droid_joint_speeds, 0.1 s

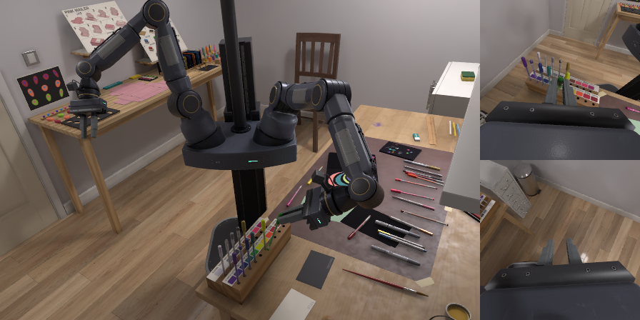R joints 46 -13 -12 113 27 48 -80, 313 -480 347, 60 2 -80, 3 -100 0, 24. L joints 14 65 -5 46 40 94 -122, 603 171 212, -16 -87 -47, -98 18 -1, 10. Torso joints 539. Base. Camera 1304 171 820, -85 -12 -51, -8 99 -10

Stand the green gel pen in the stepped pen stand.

[0.00, 0.00, 0.00, 0.00, 0.00, 0.00, 0.00, 0.78, -0.04, 0.08, 0.03, 0.06, 0.02, -0.10, -0.03, 1.00, 0.000, 0.000, 0.000, 0.00]
